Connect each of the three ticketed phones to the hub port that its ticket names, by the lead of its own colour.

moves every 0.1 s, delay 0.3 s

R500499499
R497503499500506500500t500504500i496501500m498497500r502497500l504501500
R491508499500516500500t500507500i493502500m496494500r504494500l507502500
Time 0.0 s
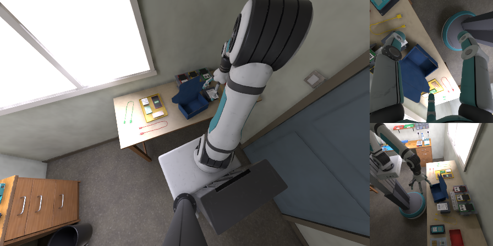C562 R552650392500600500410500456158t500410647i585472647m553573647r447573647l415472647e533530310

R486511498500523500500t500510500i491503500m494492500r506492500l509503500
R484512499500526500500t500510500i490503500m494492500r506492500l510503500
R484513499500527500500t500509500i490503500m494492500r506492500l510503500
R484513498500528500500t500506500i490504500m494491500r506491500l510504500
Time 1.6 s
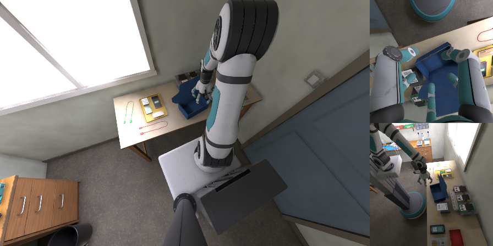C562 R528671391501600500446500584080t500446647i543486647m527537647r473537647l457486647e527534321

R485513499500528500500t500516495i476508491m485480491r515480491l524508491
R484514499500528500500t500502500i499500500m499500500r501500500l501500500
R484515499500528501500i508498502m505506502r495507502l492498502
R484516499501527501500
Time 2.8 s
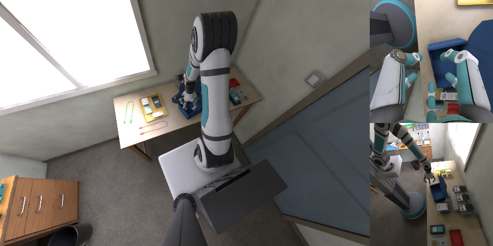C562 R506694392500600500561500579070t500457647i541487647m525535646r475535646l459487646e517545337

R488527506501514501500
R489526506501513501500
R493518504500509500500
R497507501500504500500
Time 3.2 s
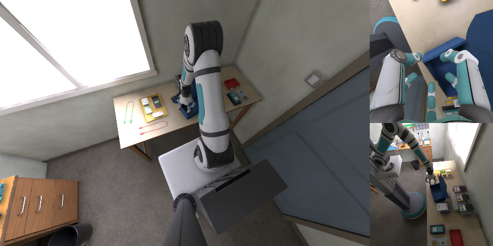C562 R500706394500600500579500562070t500457647i541487647m525535646r475535646l459487646e512554346

R500500499
hold
hold
hold
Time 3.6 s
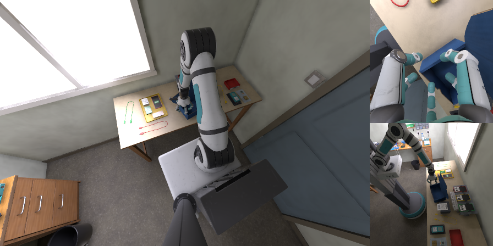C562 R497711396500600500584500554070t500457647i541487647m525535646r475535646l459487646e510558349

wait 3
R502499499
hold
hold
R500500499t500501500i499500500
R500507500t500504500i496501500m498497500r502497500l503501500
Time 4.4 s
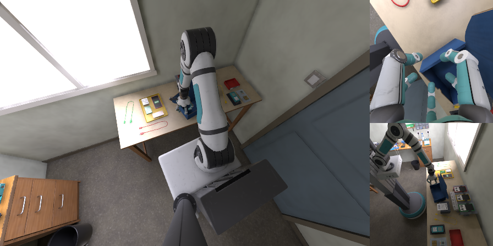C562 R498711396500600500584500555070t500457647i541487647m525535646r475535646l459487646e510558349

R499515501t500507500i493502500m496495500r504495500l506502500
R499519502t500510500i491503500m495492500r505492500l509503500
R499519502t500511500i490503500m494491500r506491500l511503500
R500517501t500511500i489503500m493490500r507490500l511503500
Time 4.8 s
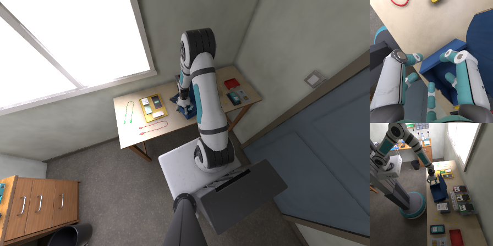C562 R497714396500600500584500555064t500461647i538488647m523533646r477533646l462488646e509561351

R501515499t500511500i488504500m493490500r507490500l511503500
R501513499t500511500i488504500m493490500r507490500l511504500
R501512500t500511500i488504500m493490500r507490500l512504500
R501507500t500506500i494502500m497495500r503495500l510503500
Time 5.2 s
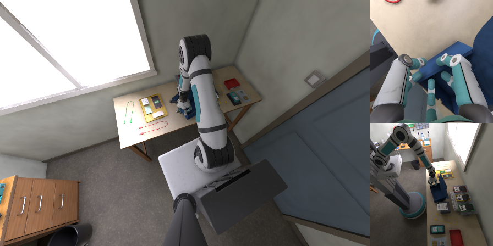C562 R497722396500600500584500555038t500474647i526492647m516522647r484522647l474491647e508567355

Rt500505499i494502499m500500499r500499499l506502499
R501500499i496502498m498496498r502496498l503502498
Rt500505497i491504495m494491495r506492495l507504495
Rt500508496i487505492m491487493r509487493l511505493
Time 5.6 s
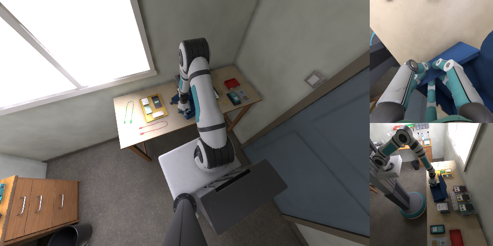C562 R497725397500600500584500555022t500484647i517493648m512517648r488517647l484493648e508569356

R501499500t500509495i485507491m490485491r510486491l514506492
R502499500
Rt500499500i496505497m497495497r503495497l503504498
Rt500497501i499504499m499497499r501497499l500503499
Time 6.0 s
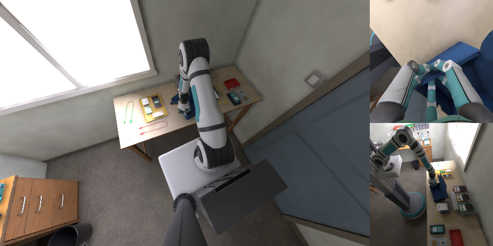C562 R497725397500600500584500555013t500490644i512493646m509514646r491514646l487493645e508570356

hold
hold
R497499497500497500500
R492499493500495500500
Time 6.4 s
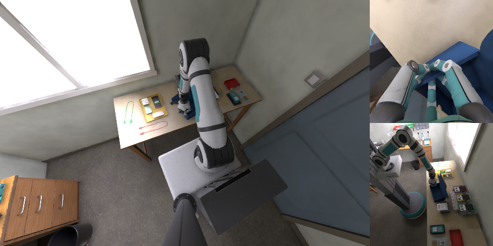C562 R497725397500600500584500555015t500488645i513493646m509515646r491515646l487492645e508570356

R490499491500493500500l501504499
R490499491500493500500
R492499492500493500500m499495498
R493499493500492500500
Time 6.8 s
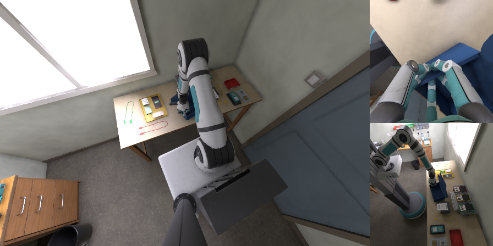C562 R495725395500600500580500560016t500487645i513493646m509515647r491514646l487492645e506569355

R494499493500492500500
R495499493500492501500
R496499493500492501500
R497499494500493500500
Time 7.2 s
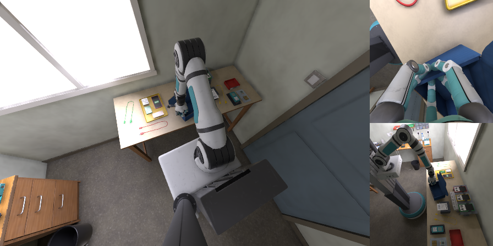C562 R491725392501600500574500567016t500487645i513494646m508516647r490514646l487492645e504569355

R498499497500496500500
R500499499
hold
hold
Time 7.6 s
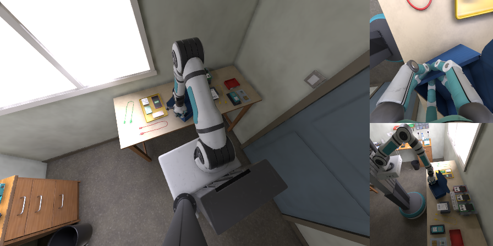C562 R489725390500600500566500575016t500487645i513494646m508515647r491514646l487492645e502568354

R501499498500496500500
R501499496500492500500
R500499495500489500500
R501499495500488500500
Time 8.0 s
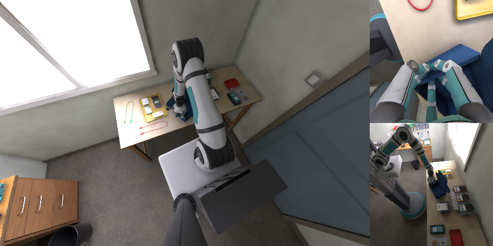C562 R489725390500600500565500576016t500487645i513494646m508515647r491514646l487492645e502568354

R501499495500488500500
R502499496500489500500
R502499496500489500500
R503499496500488500500
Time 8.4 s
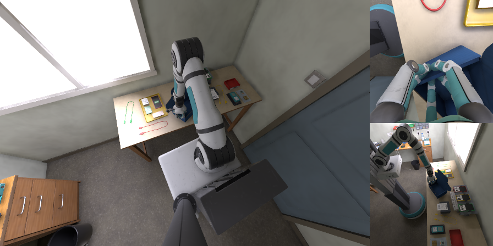C562 R489725388500600500551500586016t500487645i513494646m508516647r490514646l487491645e502567353

R503499497500488500500
R503500497500489500500
R503500497500489500500
R504499497500488500500
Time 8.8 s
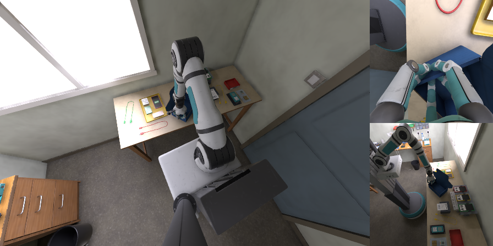C562 R490725387500600500538500593016t500487645i513494646m508516647r490514646l487491645e502567353

R505499498500488501500
R505499498500488501500
R504499499500489500500
R504499499500489500500
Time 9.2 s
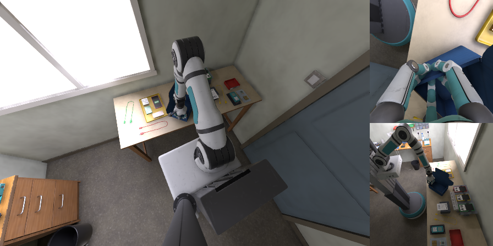C562 R491725386500600500519500598016t500487645i513494646m508516647r490514646l487491645e503567353

R504499500500488500500
R504499501500488500500
R504499502500489500500
R504500502500489500500
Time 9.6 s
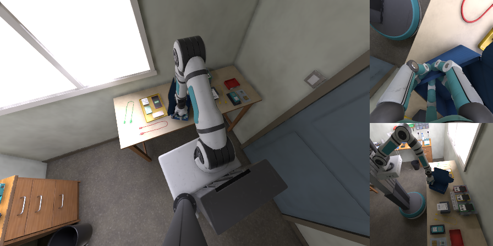C562 R493725386500600500502500600016t500487645i513494646m508516647r490514646l487491645e504566353

R503499504500488500500
R502499506500489500500
R502499506500489500500
R502499505500490500500
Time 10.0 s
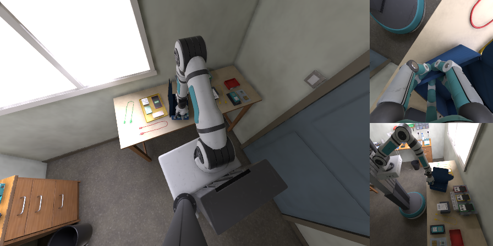C562 R494725387500600500485500599016t500487645i513494646m508516647r490514646l487491645e505567354

R501499504500494500500
hold
hold
R501499499
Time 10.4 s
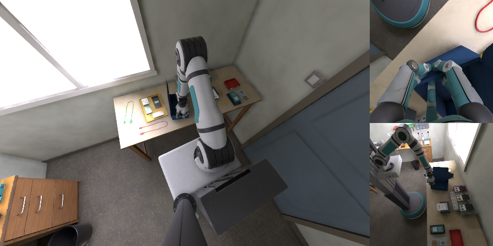C562 R494725389500600500472500596016t500487645i513494646m508516647r490514646l487491645e505567354

hold
R501499504500496500500
R500499509500492500500
R498499515500490500500
R496499519500490500500
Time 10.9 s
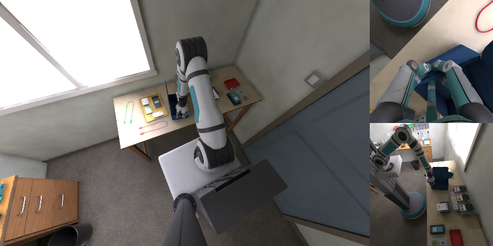C562 R494725390500600500472500596016t500487645i513494646m508516647r491514646l487492645e506568355

R494499520500493500500
R493499520500496500500
R492499521
R492499521500500500500
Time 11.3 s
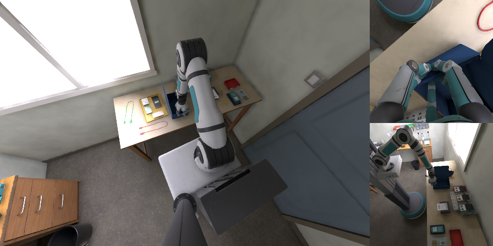C562 R493725397500600500458500591016t500487645i513494646m508516647r491514646l487492645e505570356

R492499520500501500500
R491499520501502500500
R491499520
R492499521
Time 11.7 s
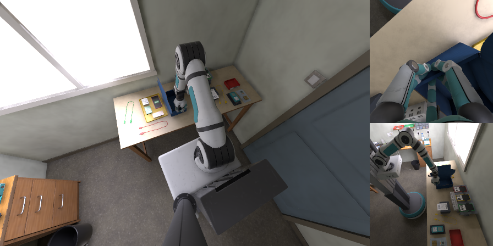C562 R489725406500600500457501590016t500487645i513493646m509515647r491515646l486492645e504574358

R493499520500501500500
R493499518
R496499510
R499499503
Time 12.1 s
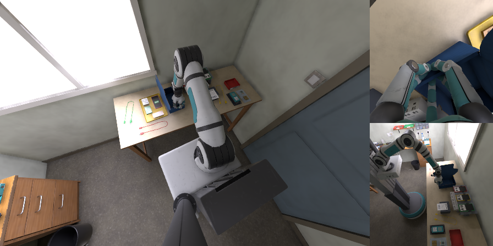C562 R485725415500600500458500591016t500487645i513493646m509515647r491515646l486493645e503579360

hold
hold
Rt500498500i500503499m500497498r500497498l499503499
R501499499t500489502i510500501m505505500r494505500l491500501
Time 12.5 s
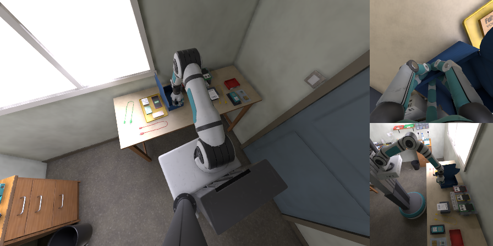C562 R484725419500600500459500591016t500487645i513493646m509515647r491515646l486493645e502581360

Rt500479502i520497501m511513500r489513500l481497501
Rt500478501i522496501m513515500r487515500l479495501
R501499499i518496500l484496501
Ri509497500
hold
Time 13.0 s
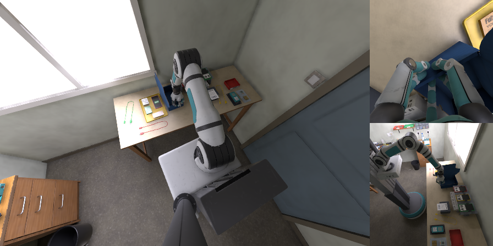C562 R484725419500600500459500591038t500472647i524492646m515522646r485522646l476492646e503581360

hold
R501499499
R501498499
R501492498
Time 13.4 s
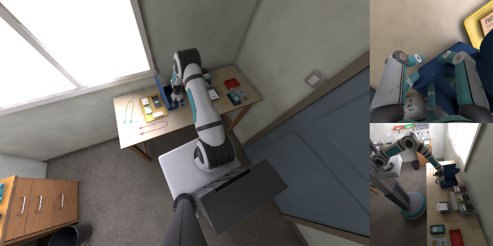C562 R484725419500600500459500591060t500462646i536488646m523531646r478531646l464489647e503581360

R501482498
R502474499
R503471499
R508471501500496500500
R516474504500491500500
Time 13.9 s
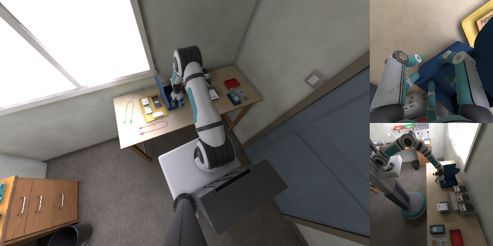C562 R484719418500600500459500591060t500462646i536488646m523531646r478531646l464489647e503576358

R527479508499485500500
R535485511499480500500
R541489513500477500500
R542491514500475500500
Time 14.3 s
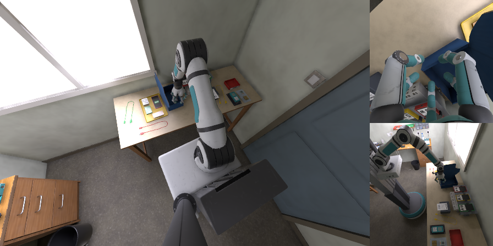C562 R490708420500600500448500585060t500462646i536488646m523531646r478531646l464489647e508568356

R542493515500475500500
R542495516500476500500
R543497516500476500500
R543499517500475500500
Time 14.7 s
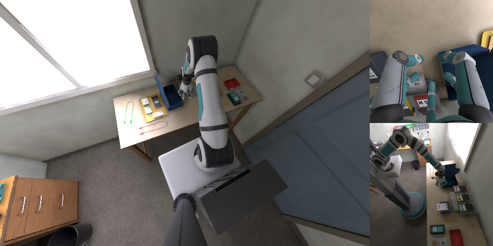C562 R508704427500600500421500561060t500462646i536488646m523531646r478531646l464489647e517568357

R543503518500475499500
R543505519501476499500
R543506520501476500500
R543507520501476500500
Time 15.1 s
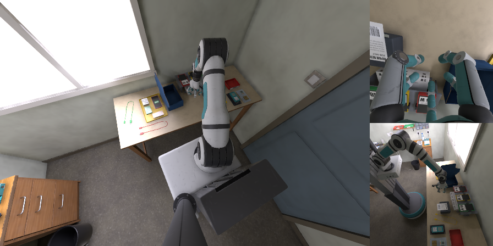C562 R526704434500600499404500529060t500462646i536488646m523531646r478531646l464489647e527572360

R544508520500476500500
R544509520500475500500
R541508519501477499500
R535506516501480499500
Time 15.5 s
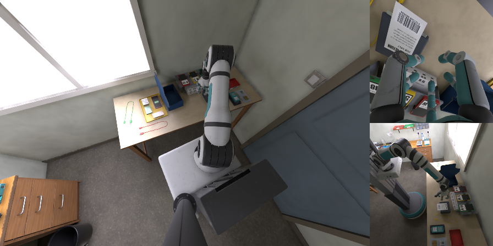C562 R542707442500600500400500498060t500462646i536488646m523531646r478531646l464489647e534578363

R524504511501486500500
R510501504
hold
R499498499500500499500
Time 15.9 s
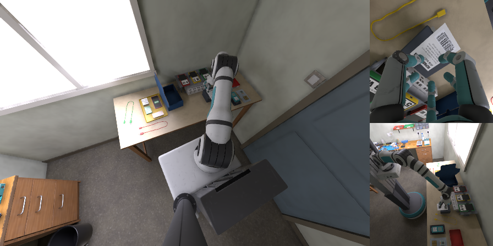C562 R559711450499600500406499465060t500462646i536488646m523531646r478531646l464489647e543593366

hold
hold
Rt500497501i504499501m501502501r498502501l496498501
Rt500485504i518494504m508512504r491512504l483494503
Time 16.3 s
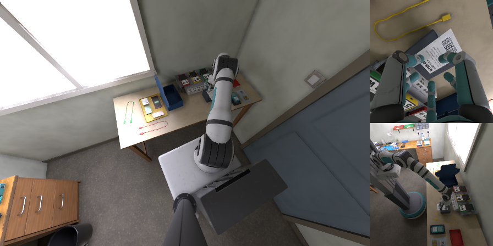C562 R560711451500600500407500464060t500462646i536488646m523531646r478531646l464489647e544593366

Rt500468504i543486501m519527504r481526504l457486502
Rt500460501i564479487m526536500r474536500l436479487
Rt500465497i558481480m523531497r478531497l442481480
Rt500477496r486519496
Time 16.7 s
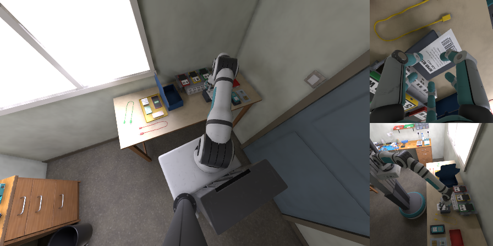C562 R560711451500600500407500464088t500447650i553482651m530542650r470542650l447483650e544593366

Rm506508497
Ri506498495l493498494
hold
R499505498
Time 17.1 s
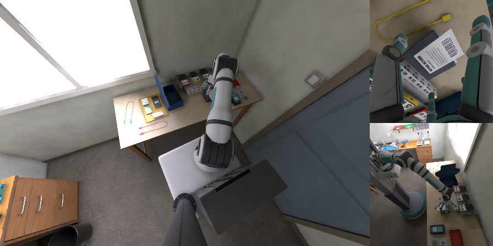C562 R560711451500600500407500464158t500411647i610464632m552572647r448572647l391464632e544593366

R499516498
R499524499t500504500m498497500r502498500
R500526499t500507500m496495500r504495500
R500524499t500510500m494492500r506492500
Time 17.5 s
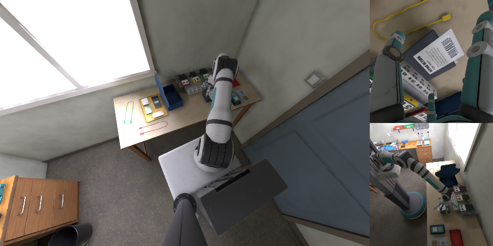C562 R560713451500600500407500464158t500410647i612463630m553573647r447572647l387464629e544594367

R500522499t500510499m494492499r506492499
R499516498t500509499m494491499r506492499
R499507498t500507500m498497500r505493500
Rt500506500m497496500r502497500
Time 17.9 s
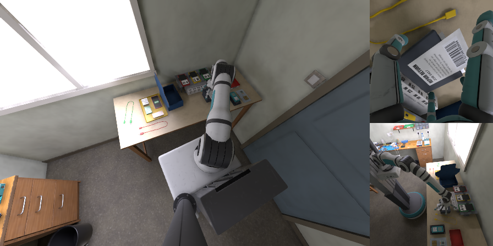C562 R560724451500600500407500464147t500418647i612463630m548566647r452566647l387464629e544603368

R500498499t500500501m499498500
Rt500501502i500501500m495493501r504494501l502501502
Rt500508502i497501503m492489501r508489501l505501505
Rt500514502i494502505m490486501r510486501l506502505
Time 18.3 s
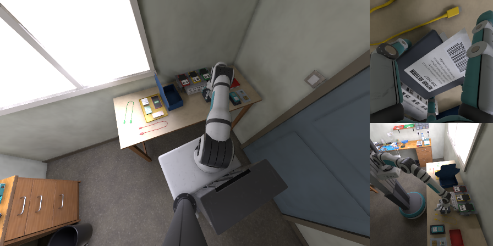C562 R560728451500600500407500464132t500426647i612463630m543560646r457560647l387464629e544606369

Rt500514501i493502505r508487501l506502505
Rt500518500i493502505m490484500r510484500l506502505
Ri494502504r509484500l506502505
Ri494502504l506502504
